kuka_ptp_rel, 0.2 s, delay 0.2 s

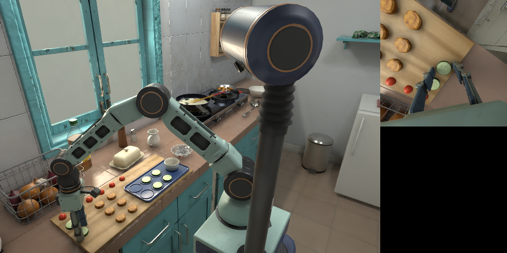R joints -25 43 13 88 -11 50 -6, 493 305 38, 0 0 -100, -73 68 0, 55. Torso joints 319. Base. Camera -209 618 750, 52 -74 -42, -82 -58 0

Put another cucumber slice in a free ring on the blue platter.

GRIP(43.3)
